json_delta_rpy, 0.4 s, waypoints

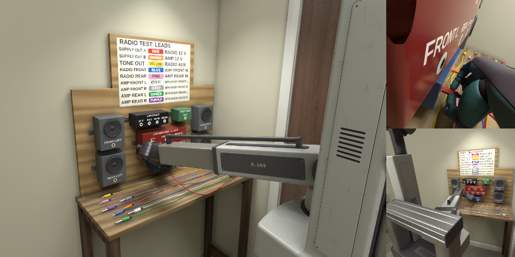R 827 154 908, 43 -8 -90, 20 -96 18, 0, tips 15 40 105, 19 60 103, 7 33 70, -8 29 64, -17 31 56. Base. Camera -274 644 1419, 83 -50 -24, -51 -86 2

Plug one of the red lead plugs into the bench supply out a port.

{"arm": {"position": {"x": 0.4, "y": -0.4, "z": -0.8}, "rotation": {"roll": 0.0, "pitch": 0.2, "yaw": 0.0}, "grip": 0.05, "thumb": {"thumb_x": 0.7, "thumb_y": -9.9, "thumb_z": 0.1}, "index": {"index_x": -1.7, "index_y": 7.6, "index_z": 1.5}, "middle": {"middle_x": 0.0, "middle_y": 0.5, "middle_z": 5.5}, "ring": {"ring_x": -0.3, "ring_y": -0.6, "ring_z": 4.9}, "little": {"little_x": -0.3, "little_y": 0.0, "little_z": 5.7}}}
